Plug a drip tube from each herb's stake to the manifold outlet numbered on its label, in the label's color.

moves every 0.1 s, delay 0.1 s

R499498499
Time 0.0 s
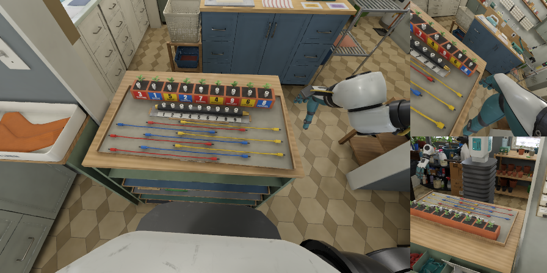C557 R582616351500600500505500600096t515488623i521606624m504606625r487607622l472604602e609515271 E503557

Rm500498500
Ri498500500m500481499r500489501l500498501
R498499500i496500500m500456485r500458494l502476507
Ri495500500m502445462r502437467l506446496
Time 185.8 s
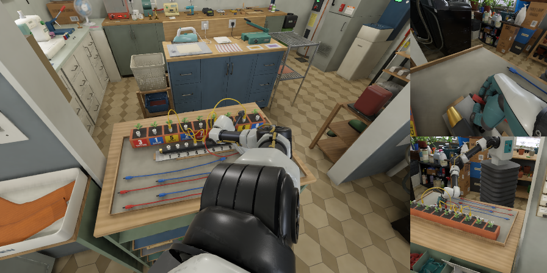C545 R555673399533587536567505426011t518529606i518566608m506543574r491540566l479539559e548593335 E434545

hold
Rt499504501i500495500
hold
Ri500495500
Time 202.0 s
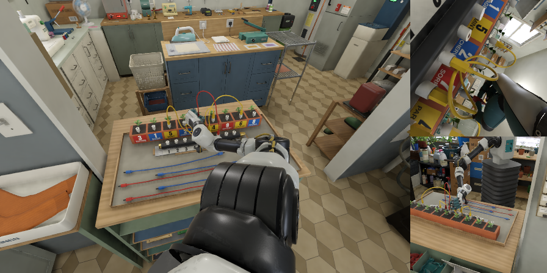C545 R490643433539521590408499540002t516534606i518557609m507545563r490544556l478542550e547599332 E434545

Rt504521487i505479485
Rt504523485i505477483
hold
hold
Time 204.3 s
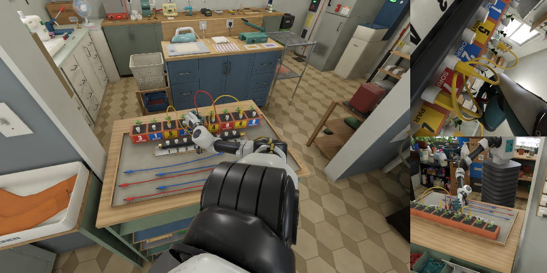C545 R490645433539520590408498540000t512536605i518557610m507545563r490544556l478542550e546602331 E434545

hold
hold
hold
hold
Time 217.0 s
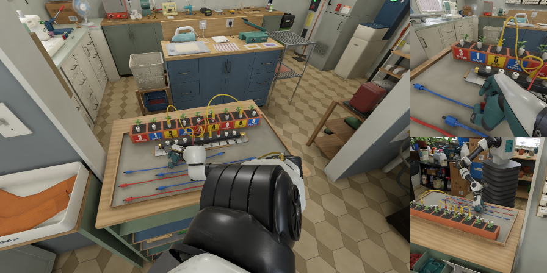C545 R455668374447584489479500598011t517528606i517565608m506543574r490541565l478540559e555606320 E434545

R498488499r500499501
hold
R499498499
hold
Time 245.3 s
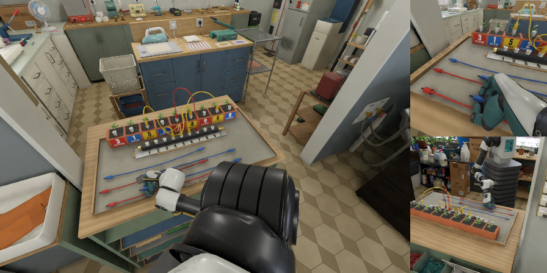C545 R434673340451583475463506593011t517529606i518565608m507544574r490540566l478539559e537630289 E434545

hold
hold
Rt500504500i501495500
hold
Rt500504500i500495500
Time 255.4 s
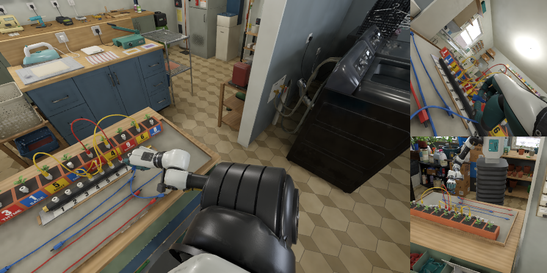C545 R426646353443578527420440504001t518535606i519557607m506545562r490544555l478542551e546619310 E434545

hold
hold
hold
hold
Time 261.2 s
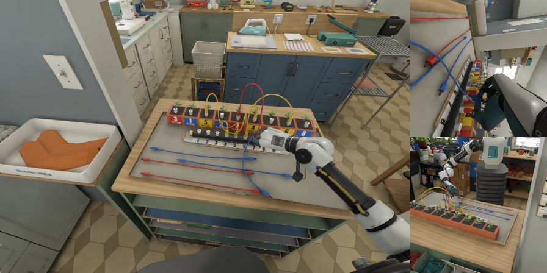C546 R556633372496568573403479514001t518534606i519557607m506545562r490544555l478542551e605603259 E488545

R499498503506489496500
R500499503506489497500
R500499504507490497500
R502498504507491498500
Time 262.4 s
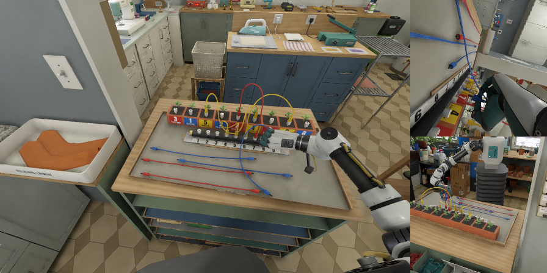C546 R562633379472541587404492473001t518534606i519557607m506545562r490544555l478542551e605599267 E488545

R508508522503501500500
R503506520
R501505516
R501503511
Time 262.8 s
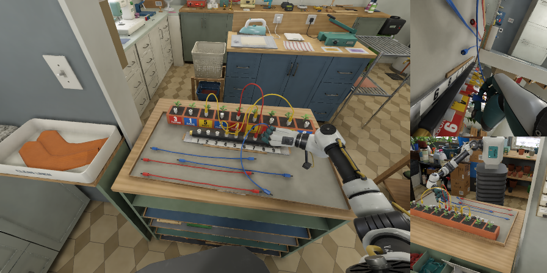C546 R566638389472536589404492473001t518534606i519557607m506545562r490544555l478542551e597605275 E488545

R501501508
R500500504
hold
hold
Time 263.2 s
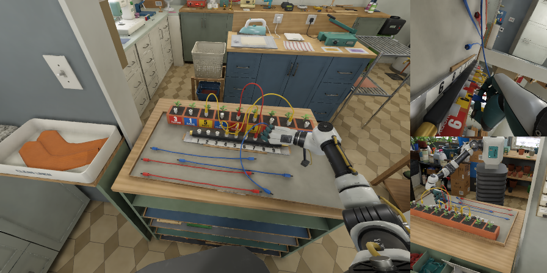C546 R567639393472536589404492473001t518534606i519557607m506545562r490544555l478542551e593606280 E488545

hold
hold
hold
R499497498
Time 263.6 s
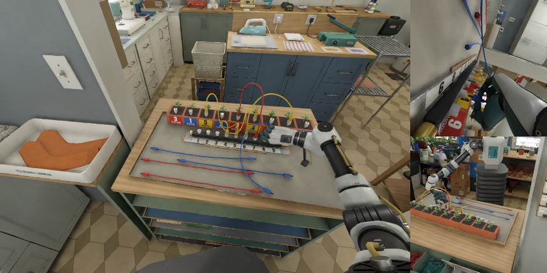C546 R567639393472536589404492474001t518534606i519557607m506545562r490544555l478542551e593606280 E488545

hold
hold
hold
hold
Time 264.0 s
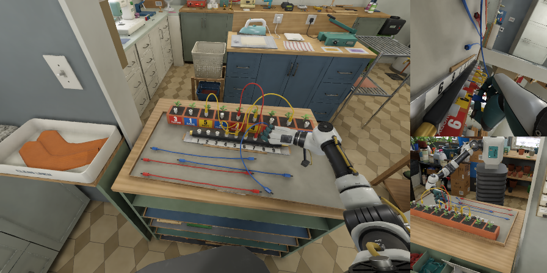C546 R567639392473536589404492474001t518534606i519557607m506545562r490544555l478542551e593606280 E488545

hold
hold
hold
hold
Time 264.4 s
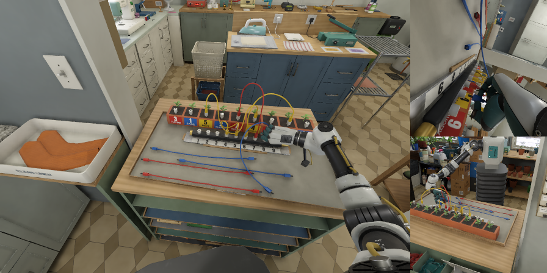C546 R567639392473536589404492474001t518534606i519557607m506545562r490544555l478542551e593606280 E488545

hold
hold
hold
hold
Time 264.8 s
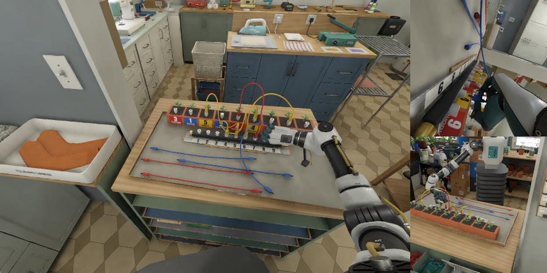C546 R567639392473536589404492474001t518534606i519557607m506545562r490544555l478542551e593606280 E488545

hold
hold
hold
R499499498501500499500
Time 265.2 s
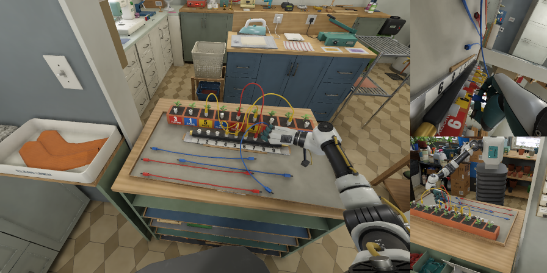C546 R567639392473536589404492474001t518534606i519557607m506545562r490544555l478542551e593606280 E488545

R499501498501500497500
R500501499
R499501499
R499502499
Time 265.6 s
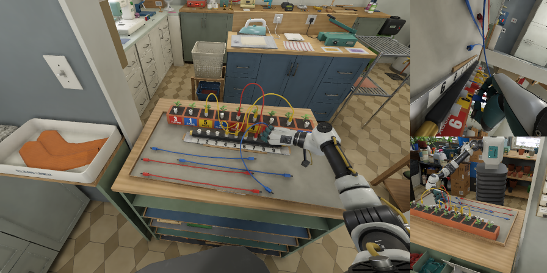C546 R567640392473536589404495473001t518534606i519557607m506545562r490544555l478542551e593606280 E488545

R499502499
R499502499
R499503498
R499503498t502511495i502490494
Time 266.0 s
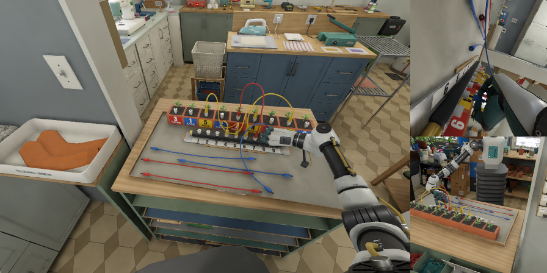C546 R567641392473536590404495473001t518534606i519557607m506545562r490544555l478542551e593606280 E488545

Rt503513494i502488493
Rt503515492i502486491
Rt503517490i501484489
Rt504519489i503483489
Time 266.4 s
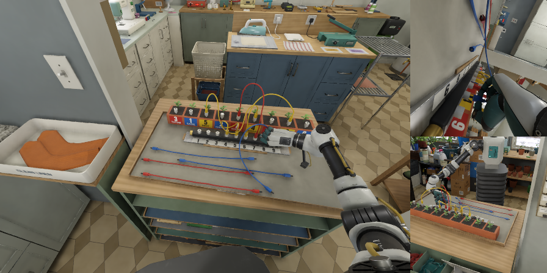C546 R567641392473536590404495473001t517535606i519557606m506545562r490544555l478542551e593607280 E488545

Rt504521487i504481487
Rt505521487
hold
R500501499
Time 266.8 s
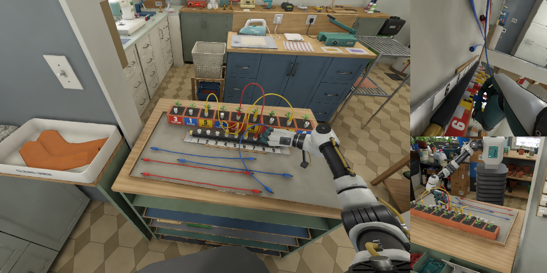C546 R567641392473536590404495473001t517535606i519557606m506545562r490544555l478542551e592607280 E488545

R500504499
R500506499
R500508499
R500509499
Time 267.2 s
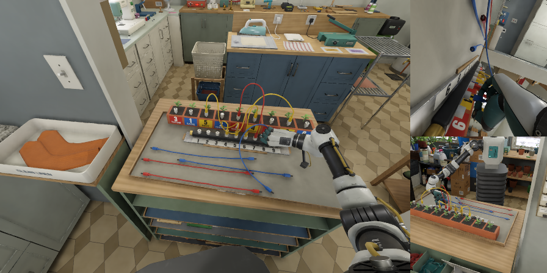C546 R567642393473535590404495473001t517535605i519557606m506545562r490544555l478542551e592607281 E488545

hold
hold
R501506499
hold
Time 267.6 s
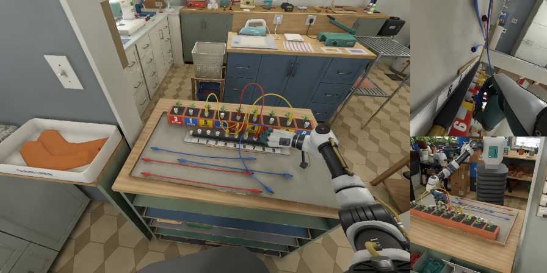C546 R567643393473535590404495473000t517536605i519557606m506545562r490544555l478542551e592607281 E488545

hold
hold
hold
hold
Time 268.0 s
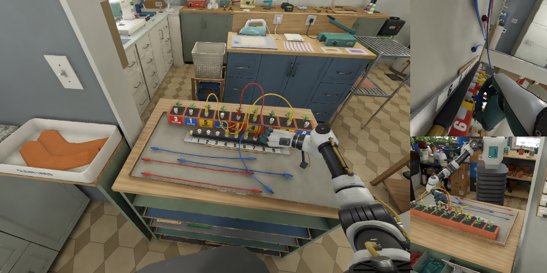C546 R567643393473535590404495473000t517536605i519557606m506545562r490544555l478542551e592607281 E488545

hold
hold
R501503499t503512494i502489494
R501500499t500501500i500498500
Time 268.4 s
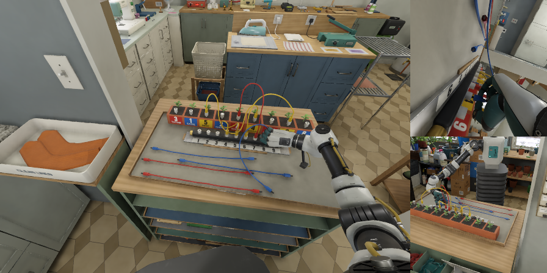C546 R567643393473535590404495473000t517536605i519557606m506545562r490544555l478542551e592607281 E488545

R501499499t500498500i500501500
R500498499t500496501i500503500
R499495499
R499491498t500498499
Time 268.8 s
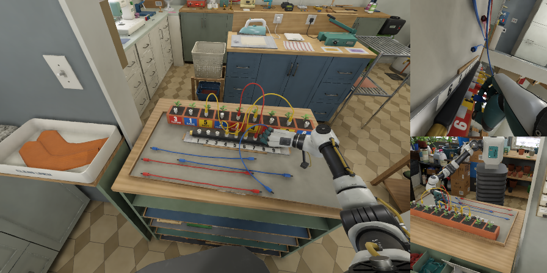C546 R567642392473536589404495474004t516533606i519559607m506545562r490544555l478542551e592607280 E488545

R498489497t500500499
R498490497
Rm500499502r500499502l500499501
Ri499501501m500499506r500498504l500498504
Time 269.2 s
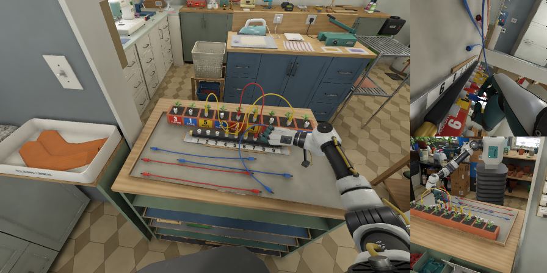C546 R567639392473536589404495474006t517532605i519560607m506545562r490543556l478542551e594606279 E488545

Rt501500501i499502501r500496505l501497504
Rm500500506r500498506l501499505
Rt501504501i501495500m500500507r500499507l501499506
Rt500505500i500495500
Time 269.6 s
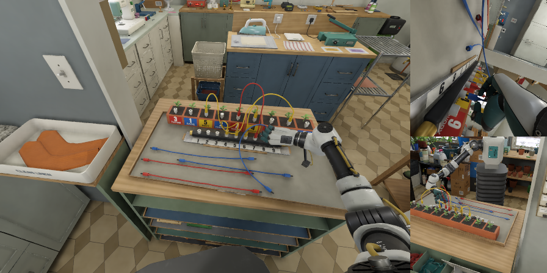C546 R567639392473536589404495474006t517532606i518562608m506544569r490540562l478539556e594606279 E488545

Ri500495500
Ri500495500
Rt500497500i500499500
Rt501503497i501495496m500500499r500500499l500500499
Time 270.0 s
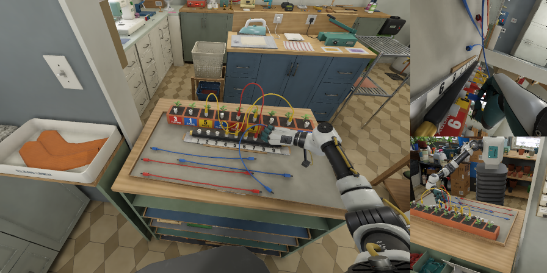C546 R567639392473536589404495474000t517535607i518556609m506543574r490540566l479539560e594606279 E488545

Rt501509494i502490493m500500497r500500497l501500497
Rt502514492i503487491
Rt502514492i503487492m500500497r500500497l501501497
R500502500t502515492i503487492m500500497r500500497l501500497
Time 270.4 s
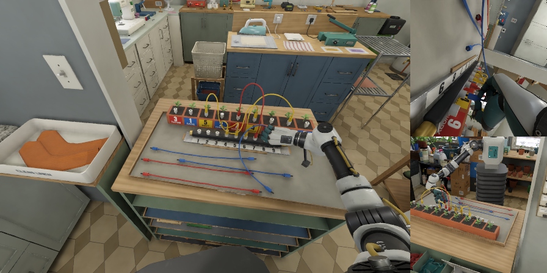C546 R567639392473536590404495474000t517536605i519555607m506543571r490540564l479539558e594606279 E488545

R500507500m500500497r500500497
R501511500i503486492m500500497r500500497l500500498
R502514499m500500497r500500497l500500498
R503517499
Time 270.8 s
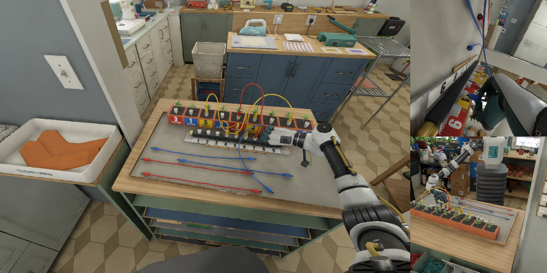C546 R568640393473535590404495473000t516537605i519555607m506544567r491540560l479539554e593606281 E488545

R503520499m500500497r500501498l500501498
R504520500
R503517500
R502512499t504514492m500501498r499501499l500501499
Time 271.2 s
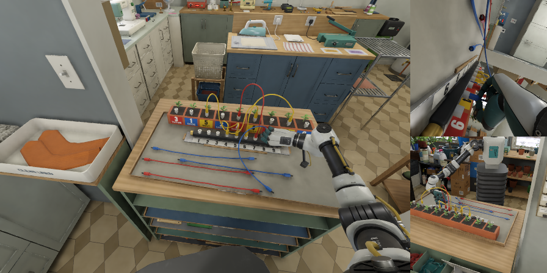C546 R568641394473535590404494473000t515537605i519555607m507544564r491541558l479540552e592606283 E488545

R501507499
R501504499
R501501498r500501499l500501499
R500501498
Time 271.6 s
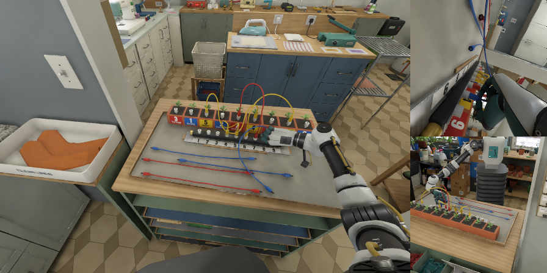C546 R568641393473536589404494473000t516537606i519555607m507545562r490541557l478541551e593606281 E488545

hold
hold
R500500498r500501500
R500498499t503509494i502491494m500500503r500500501l500499501
Rt502500500i500502499m500499506r500499506l501498505
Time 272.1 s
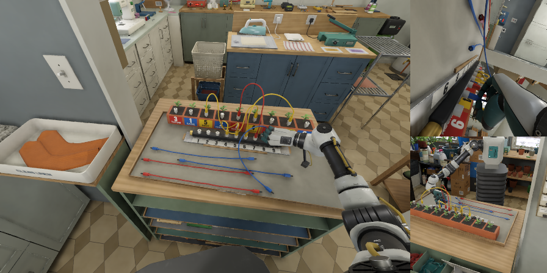C546 R568641392473536589404494474000t516537606i519555607m507545562r490542556l478542551e593606280 E488545

R500498497t501493501i499509501m500497509l500499506
R501497492t500491502i498510501m500500505r500499504l501498507
R502495486t500490502i499509501m500500502r500498504
R502492478t500496500i500503500m500501504
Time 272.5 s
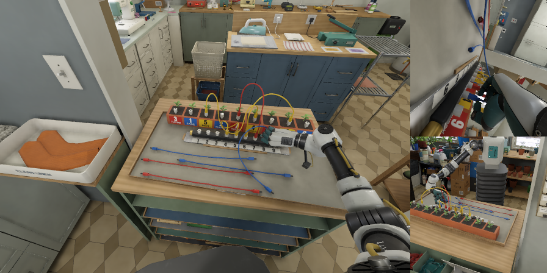C546 R568641391473536589404495474005t518532607i518562608m507542571r490541562l478540557e594606278 E488545

R501490471r500500502l500500501
R497486463t500501499i500499500r500501502
R492482458
R490480461
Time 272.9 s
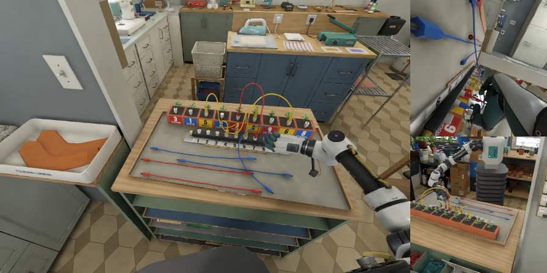C546 R568636377474536590404495474011t517528607i518565608m507543574r490540565l479539559e606598267 E488545

R490480469
R493487483
hold
hold
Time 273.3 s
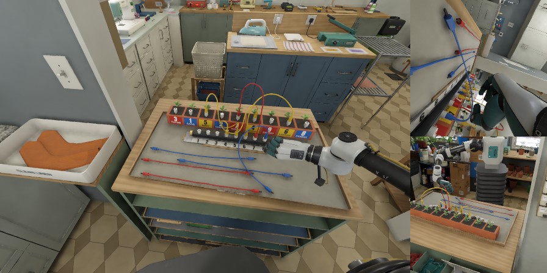C546 R565630366474536590404495474011t517528607i518565608m507543574r490540566l479539559e618576262 E488545

R499499500
hold
B499500500
B492503501
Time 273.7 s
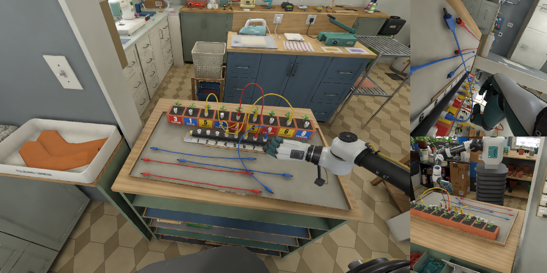C546 R565630366474536590404495474011t517528607i518565608m507543574r490540566l479539559e618576261 E488545

B480509502
B470513502
B469514502
B478510502
